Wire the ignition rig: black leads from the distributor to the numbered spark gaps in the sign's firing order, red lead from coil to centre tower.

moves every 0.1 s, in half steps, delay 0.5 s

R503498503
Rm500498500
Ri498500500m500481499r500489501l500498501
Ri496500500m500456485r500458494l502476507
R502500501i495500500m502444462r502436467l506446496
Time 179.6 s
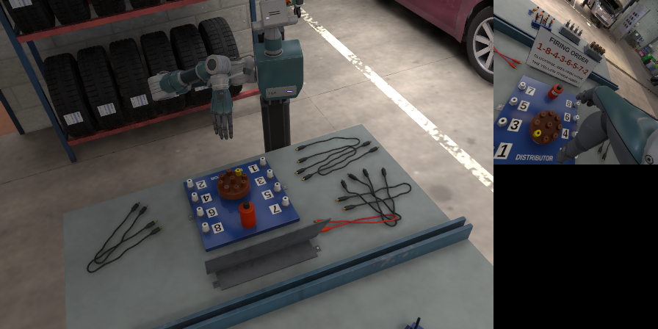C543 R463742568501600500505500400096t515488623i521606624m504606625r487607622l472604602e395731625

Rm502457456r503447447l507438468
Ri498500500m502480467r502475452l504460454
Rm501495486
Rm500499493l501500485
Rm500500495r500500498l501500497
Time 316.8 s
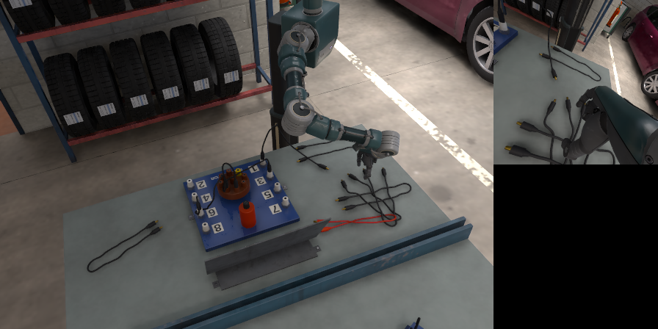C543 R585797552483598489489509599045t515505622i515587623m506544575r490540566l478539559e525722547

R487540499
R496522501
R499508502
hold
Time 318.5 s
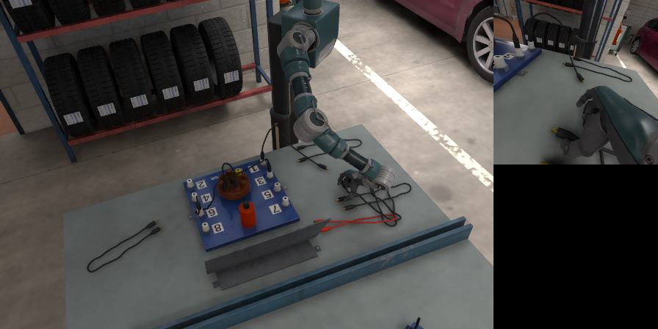C543 R569819548456590500483492598046t515505622i515588623m506544575r490540566l478539559e536736552

R508498459t499499500
R505490472t497500500e532496504
R500484492498500500500t499500499i500497496
R493484506494500500500t500505493i500492488
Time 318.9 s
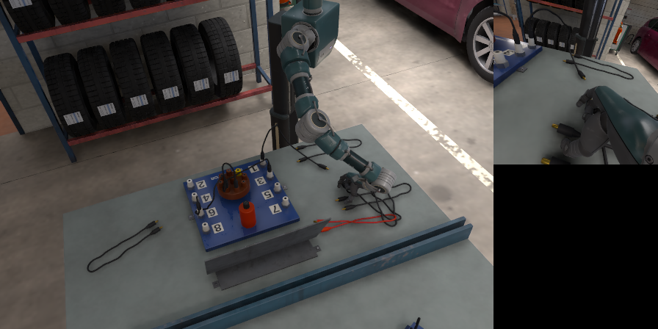C543 R569821547457590500483492598046t516505622i515588623m506544575r490540566l478539559e538737554

R487490514489500499500t502511485i501489486
R487492514489500497500t502512486i502490489
R488494511489500499500t502510490i502490495
R494496508t501509497i501491499
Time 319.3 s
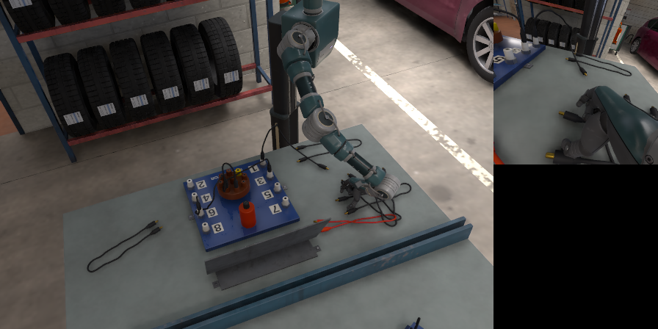C543 R571820540457590500483492598046t514505622i515588623m506544575r490540566l478539559e544738555

Rt501505499i501495500
R499498504i500496500
hold
hold
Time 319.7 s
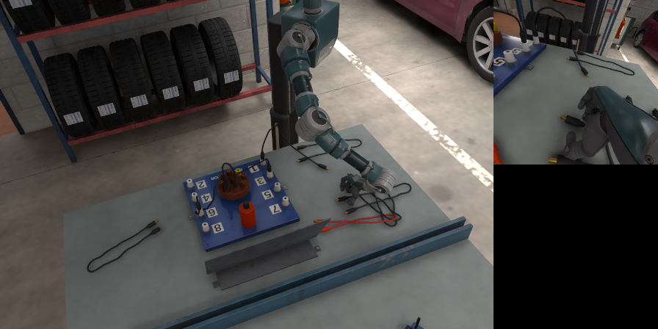C543 R569819541457590494483498598028t516517608i516576608m506544575r490540566l478539559e538734552

Rt500503500
hold
R498502500501500496500t500502499i501497499m500500499l501500500
R498508499502500491500t500501500i500499500
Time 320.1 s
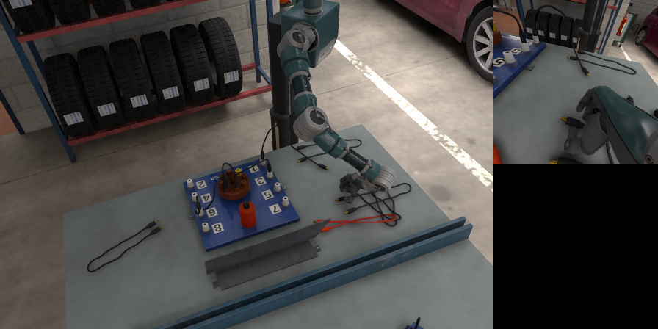C543 R568818541457590493483500599018t517523606i517568608m506544575r490540566l478539559e536733552

R495512497501500487500t500502499i500497499
R496516499503498487500t500501500i499501500
R496520501501498489500m500500501
R499526502
